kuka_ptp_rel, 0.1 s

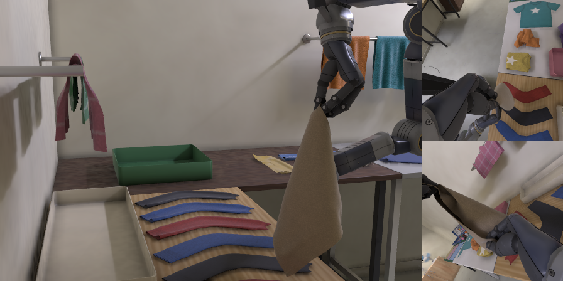R joints 52 5 -60 71 104 -49 -22, 476 13 167, -3 100 -7, 100 3 0, 0, tips 16 39 125, 24 50 126, 4 49 126, -13 47 121, -28 49 110. L joints 5 100 -94 76 93 -104 -157, 499 22 351, 44 -18 -88, 52 -74 42, 0, tips 13 -41 125, 23 -49 125, 4 -49 126, -13 -47 122, -28 -49 109. Torso joints 674. Base. Camera 942 850 468, -25 -95 -19, -97 26 0

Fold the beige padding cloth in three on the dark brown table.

R: PTP_REL {A1 0.52, A2 0.09, A3 0.14, A4 0.78, A5 -1.79, A6 -0.25, A7 0.96}
L: PTP_REL {A1 -0.34, A2 -0.32, A3 0.06, A4 -0.57, A5 0.08, A6 -0.18, A7 2.90}
